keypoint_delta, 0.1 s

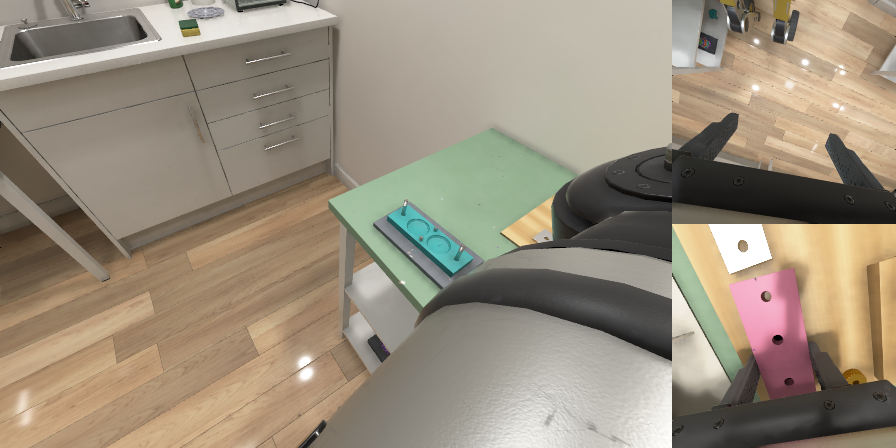R 575 465 167, 0 100 0, 87 0 50, 58. L -355 127 23, 0 100 0, -74 0 -67, 110. Base. Head -42 49. Camera 489, 0 75 66, 100 0 0

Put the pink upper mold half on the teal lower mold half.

R499467504509501504491500494 L500500500 B500500500
